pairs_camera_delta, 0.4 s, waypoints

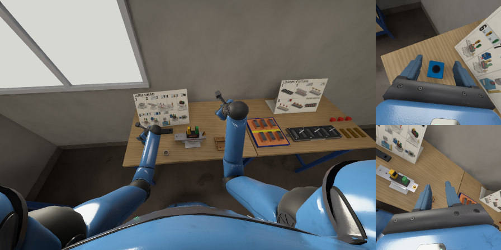R 179 -86 698, -4 -14 99, 67 -73 -7, 35. L -326 67 903, -61 14 78, 50 -69 52, 77. Base. Camera 893, 0 -60 -80

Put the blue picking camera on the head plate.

R: position x=+0 y=+0 z=+0 | L: position x=-2 y=+38 z=+54 rotation rx=+0.1 ry=+0.2 rz=+0.1 | base forward=+0 left=+0 turn_left=+0.0
